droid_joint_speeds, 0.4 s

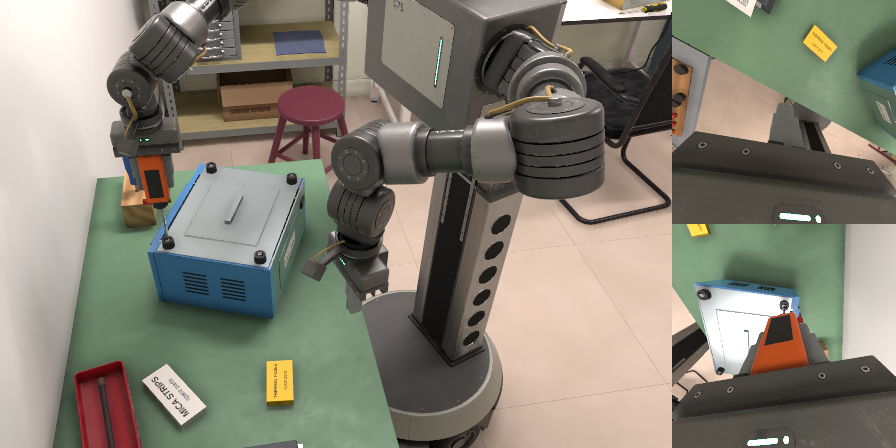R joints 109 -12 -134 44 -66 47 79, 656 -48 315, 1 0 -100, 94 -34 0, 42. L joints 118 47 -126 116 -69 10 -28, 468 351 272, 1 0 -100, -5 -100 0, 0. Torso joints 835. Base. Camera 838 907 1040, -38 -64 -67, -87 50 2

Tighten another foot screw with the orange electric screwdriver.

[-0.01, -0.01, -0.01, -0.02, 0.01, 0.01, 0.00, 0.71, 0.00, 0.00, 0.00, 0.00, 0.00, 0.00, 0.00, 1.00, 0.000, 0.000, 0.000, 0.000]
